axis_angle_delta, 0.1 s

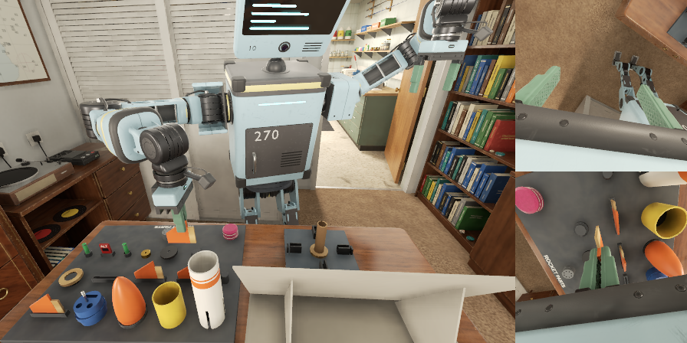R 435 -355 156, 1 0 -100, 96 -26 1, 3. L 316 392 421, 0 0 -100, 0 -100 0, 110. Base. Camera 910 -275 521, -87 20 -45, 23 97 -2

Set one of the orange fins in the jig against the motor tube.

right position: 0.5 6.2 -0.2; rotation: 0.21 0.64 -0.74 0.7; gripper: 0.0
left position: 0.0 0.0 0.0
base: 0.0 0.0 0.0
